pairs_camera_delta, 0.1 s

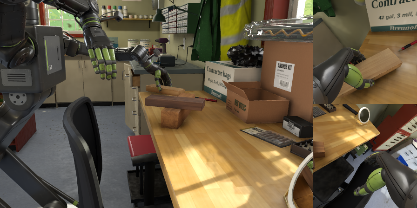R -156 -98 823, 3 96 29, 48 24 -85, 89, tips 15 -5 124, 21 99 126, 4 99 125, -13 99 122, -27 98 106. L 43 -85 1379, 25 97 2, -67 19 -72, 60, tips 17 -9 125, 20 -85 125, 3 -84 125, -13 -83 121, -28 -81 109. Camera 1192, 1 -97 -26

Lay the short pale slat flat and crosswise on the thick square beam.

R: position x=+0 y=+0 z=+0 grip=-1 thumb thumb_x=+0 thumb_y=+0 thumb_z=+0 index index_x=+0 index_y=+0 index_z=+0 middle middle_x=+0 middle_y=+0 middle_z=+0 ring ring_x=+0 ring_y=+0 ring_z=+0 little little_x=+0 little_y=+1 little_z=-1 | L: position x=+4 y=-35 z=-24 rotation rx=+0.1 ry=-1.2 rz=-0.2 grip=-14 thumb thumb_x=+0 thumb_y=-38 thumb_z=-9 index index_x=+0 index_y=+23 index_z=-3 middle middle_x=+1 middle_y=+13 middle_z=-2 ring ring_x=+1 ring_y=+6 ring_z=-1 little little_x=+0 little_y=+2 little_z=+0
